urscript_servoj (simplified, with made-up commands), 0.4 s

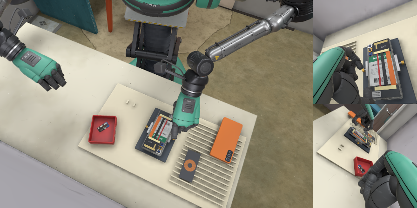R joints 88 64 -57 95 119 -74 -44, 536 -207 129, 5 19 -98, 27 94 20, 0, tips 21 44 80, 18 47 124, 6 44 74, -10 40 67, -23 39 60. L joints 136 51 -124 112 73 -53 75, 577 153 53, 1 -15 -99, -100 -6 0, 25, tips 16 -19 107, 16 -75 108, 6 -44 71, -10 -41 65, -22 -40 57. Torso joints 164. Base. Camera 836 132 720, -43 -6 -90, -18 98 2
right: servoj([1.5414, 1.1092, -0.9969, 1.6628, 2.0693, -1.2960, -0.7655])
right: rq_move(255)
right: set_thumb([0.021, 0.044, 0.080])
right: set_index([0.018, 0.047, 0.124])
right: set_middle([0.006, 0.044, 0.074])
right: set_ring([-0.010, 0.040, 0.067])
right: set_little([-0.023, 0.039, 0.060])
left: servoj([2.3799, 0.8837, -2.1559, 1.9563, 1.2799, -0.9236, 1.3083])
left: rq_move(189)
left: set_thumb([0.016, -0.019, 0.107])
left: set_index([0.016, -0.075, 0.108])
left: set_middle([0.006, -0.044, 0.071])
left: set_ring([-0.010, -0.041, 0.065])
left: set_little([-0.022, -0.040, 0.057])
set_torso([0.164])
set_base([0.000, 0.000, 0.0000])

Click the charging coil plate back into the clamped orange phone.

right: servoj([1.5398, 1.1095, -0.9971, 1.6624, 2.0699, -1.2953, -0.7670])
right: set_thumb([0.021, 0.044, 0.081])
right: set_index([0.017, 0.048, 0.125])
right: set_little([-0.022, 0.039, 0.060])
left: servoj([2.3233, 0.6360, -2.1678, 1.6729, 1.2667, -1.2403, 1.8781])
left: rq_move(180)
left: set_thumb([0.016, -0.017, 0.106])
left: set_index([0.016, -0.077, 0.108])
left: set_middle([0.006, -0.044, 0.074])
left: set_ring([-0.010, -0.040, 0.066])
left: set_little([-0.022, -0.040, 0.059])
